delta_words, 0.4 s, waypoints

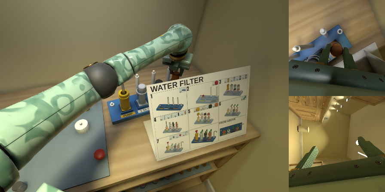R 113 681 -375, -77 -29 -57, 45 -88 -16, 110. L 148 381 534, 17 92 36, 91 0 -42, 33. Base. Camera 1425, 0 71 71, 100 0 0

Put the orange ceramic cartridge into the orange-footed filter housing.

R right 0 L right 1 down 27 near 1 tipaway 0 close 8 B500500500
